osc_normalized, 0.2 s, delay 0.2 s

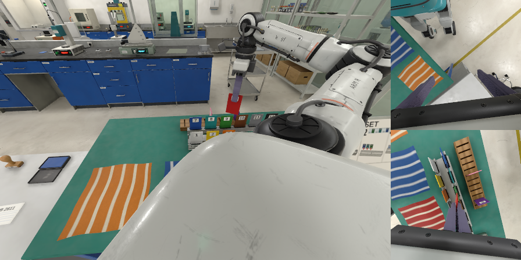R 210 -636 250, 0 0 -100, 8 -100 0, 3. L 406 172 338, 0 0 -100, 0 100 0, 128. Base. Head -62 42. Camera 109 -74 550, 35 -66 -67, -88 -47 0

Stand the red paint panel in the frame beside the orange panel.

[-0.143, 0.023, -0.002, 0.007, 0.004, 0.215, 1.00, 0.000, 0.000, 0.000, 0.000, 0.000, 0.000, -1.00, 0.000, 0.000, 0.000, 0.000, 0.000]
